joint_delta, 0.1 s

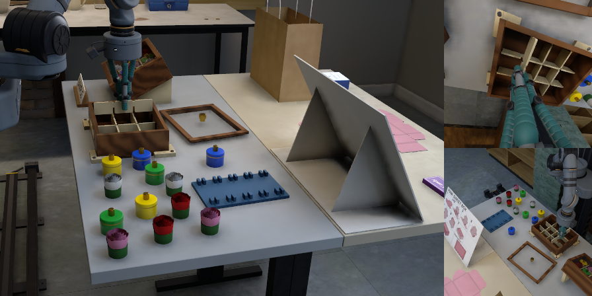R joints 19 -75 41 105 -10 40 -15, 416 260 880, 0 0 -100, 87 -49 0, 9. Torso joints 774. Base. Camera 231 -1197 1435, 28 86 -42, 96 -29 5

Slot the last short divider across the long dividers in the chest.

R503496513501504482506491 B500500500
